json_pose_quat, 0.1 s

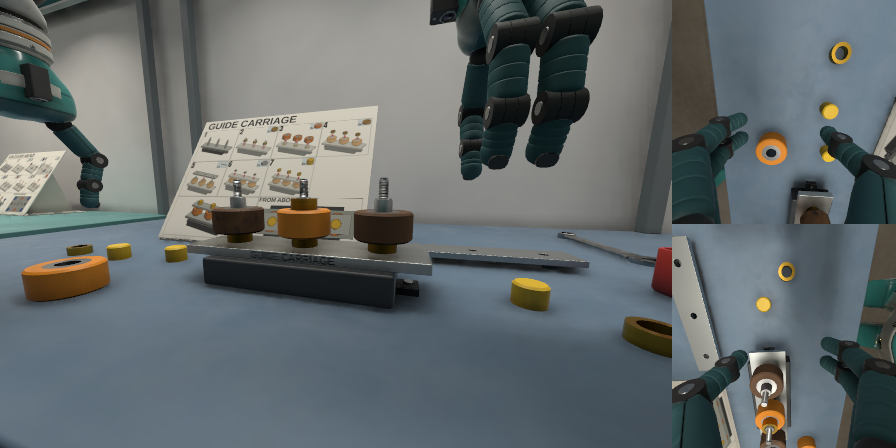R 393 -34 128, -4 -1 -100, -100 -1 4, 80, tips 0 -49 145, 12 48 146, -12 48 147. L 351 426 92, 0 1 -100, 100 2 0, 80, tips 0 49 145, 12 -48 147, -12 -48 147. Base. Camera 182 25 102, 95 27 -14, 27 -96 0
{"right": {"position": [0.393, -0.034, 0.128], "rotation": [0.016, 0.712, -0.702, -0.010], "gripper": 0.080, "thumb": [0.000, -0.049, 0.145], "index": [0.012, 0.048, 0.146], "middle": [-0.012, 0.048, 0.147]}, "left": {"position": [0.351, 0.426, 0.092], "rotation": [0.002, -0.702, -0.712, -0.002], "gripper": 0.080, "thumb": [0.000, 0.049, 0.145], "index": [0.012, -0.048, 0.147], "middle": [-0.012, -0.048, 0.147]}, "base": [0.000, 0.000, 0.000]}

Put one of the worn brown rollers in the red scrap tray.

{"right": {"position": [0.400, 0.018, 0.131], "rotation": [0.012, 0.711, -0.703, -0.009], "thumb": [0.000, -0.050, 0.145], "middle": [-0.012, 0.048, 0.146]}, "left": {"position": [0.336, 0.409, 0.100], "rotation": [-0.001, -0.702, -0.712, -0.001]}}
